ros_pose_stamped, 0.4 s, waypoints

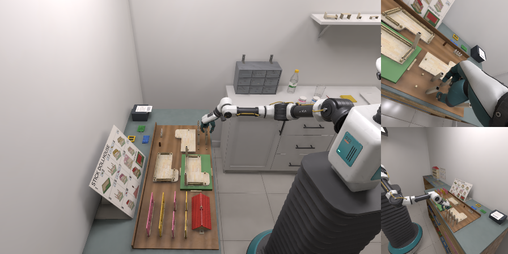R 454 -607 125, 0 0 -100, 97 -24 0, 16, tips 15 25 124, 15 69 125, 6 44 74, -10 40 66, -21 39 59. Base. Camera 761 528 1119, -13 -76 -63, -99 17 0
pose: {position: {x: 0.4537, y: -0.6074, z: 0.1253}, orientation: {x: -0.789, y: -0.615, z: 0.001, w: 0.001}}
gripper: {position: 0.0162}
thumb: {thumb_x: 0.0148, thumb_y: 0.0250, thumb_z: 0.1243}
index: {index_x: 0.0155, index_y: 0.0688, index_z: 0.1249}
middle: {middle_x: 0.0061, middle_y: 0.0436, middle_z: 0.0743}
ring: {ring_x: -0.0096, ring_y: 0.0402, ring_z: 0.0658}
little: {little_x: -0.0213, little_y: 0.0393, little_z: 0.0595}
base: {forward: 0.0000, left: 0.0000, turn_left: 0.000}

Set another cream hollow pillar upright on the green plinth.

pose: {position: {x: 0.4531, y: -0.6076, z: 0.1221}, orientation: {x: -0.789, y: -0.615, z: 0.002, w: 0.002}}
gripper: {position: 0.0161}
thumb: {thumb_x: 0.0148, thumb_y: 0.0251, thumb_z: 0.1243}
index: {index_x: 0.0153, index_y: 0.0684, index_z: 0.1248}
middle: {middle_x: 0.0059, middle_y: 0.0433, middle_z: 0.0740}
ring: {ring_x: -0.0097, ring_y: 0.0404, ring_z: 0.0653}
little: {little_x: -0.0215, little_y: 0.0398, little_z: 0.0591}
base: {forward: -0.0001, left: 0.0002, turn_left: 0.000}
